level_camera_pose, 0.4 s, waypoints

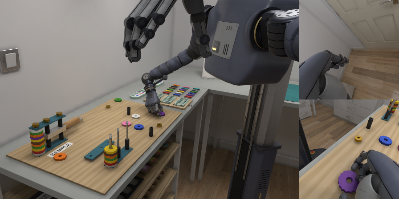R 87 562 1286, 46 89 -9, -19 0 -98, 35, tips 16 12 111, 15 81 112, 6 44 74, -10 41 66, -21 39 59. L 33 62 379, 0 100 0, 96 0 29, 96, tips 15 12 123, 21 -106 124, 4 -106 125, -13 -107 122, -28 -104 102. Camera 1423, 1 35 94, 100 -4 0
R522641572546589491481500402035t500500500i500500500m500500500r500500500l500500500 L508515345500600500596500529096t500500500i500500500m500500500r500500500l500500500

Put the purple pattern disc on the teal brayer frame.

R522641572546589491481500402026t499507496i501496495r500500499 L508515345500600500595500531096
